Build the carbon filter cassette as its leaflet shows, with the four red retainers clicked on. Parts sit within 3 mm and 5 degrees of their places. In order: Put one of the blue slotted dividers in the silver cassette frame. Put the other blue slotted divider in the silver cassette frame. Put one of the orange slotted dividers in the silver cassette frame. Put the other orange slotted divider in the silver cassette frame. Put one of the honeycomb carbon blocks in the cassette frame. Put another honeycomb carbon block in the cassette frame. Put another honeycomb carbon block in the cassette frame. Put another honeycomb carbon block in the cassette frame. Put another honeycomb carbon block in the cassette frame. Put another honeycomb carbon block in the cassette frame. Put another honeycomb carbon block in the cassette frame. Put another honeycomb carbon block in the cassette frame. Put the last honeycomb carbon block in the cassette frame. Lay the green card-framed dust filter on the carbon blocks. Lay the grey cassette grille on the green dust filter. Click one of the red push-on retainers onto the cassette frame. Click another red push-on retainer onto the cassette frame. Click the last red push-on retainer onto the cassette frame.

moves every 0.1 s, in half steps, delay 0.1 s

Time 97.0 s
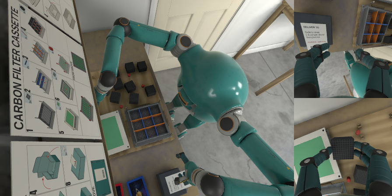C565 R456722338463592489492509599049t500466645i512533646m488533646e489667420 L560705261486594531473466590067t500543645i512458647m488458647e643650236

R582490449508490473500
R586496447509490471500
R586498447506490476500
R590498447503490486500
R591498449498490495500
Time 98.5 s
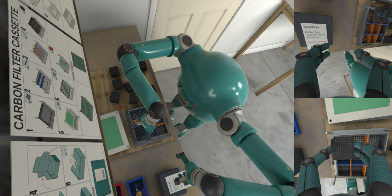C565 R522725303484598487469508595049t500466645i512533646m488533646e496665378 L560705261486594531473466590067t500543645i512458647m488458647e643650236

hold
hold
R500500500
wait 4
R500502500
R499506497
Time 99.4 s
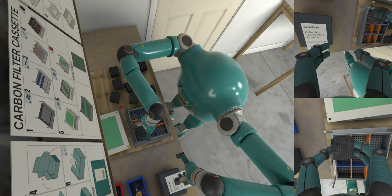C565 R522727303485598487469508595049t500466645i512533646m488533646e496667377 L560705261485594531473466590067t500543645i512458647m488458647e643650236

R499510497498500499500
R501510498
R502510501
R503508504
R503508504
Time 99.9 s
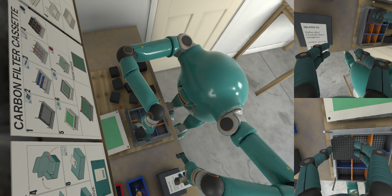C565 R522729303485598486469508595049t500466645i512533646m488533646e495668377 L560705261485594531473466590067t500543645i512458647m488458647e643650236

R500506500
R501506498503500499500
R501506498504500497500
R499506497504500497500
R497508496506500497500
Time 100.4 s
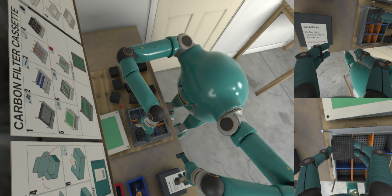C565 R522731303486598488469507595049t500466645i512533646m488533646e495669377 L560705261485594531473466590067t500543645i512458647m488458647e643650236

R497508496506500497500
R499508497506500497500
R499508497
R498508499503500499500
R498508499503500499500
